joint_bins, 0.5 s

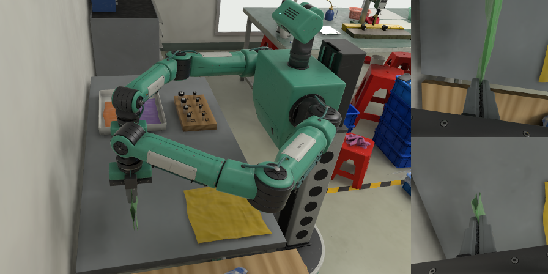R joints 96 -8 -87 50 -88 95 -28, 679 128 190, 1 -1 -100, -100 6 -1, 2. L joints 95 45 -87 78 -87 96 120, 690 333 189, 1 -2 -100, -100 5 -1, 2. Torso joints 566. Base. Camera 715 1104 938, -24 -79 -57, -97 24 6

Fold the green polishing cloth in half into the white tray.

128 128 128 129 128 128 128 0 128 128 128 128 128 128 128 0 128 128 128 128
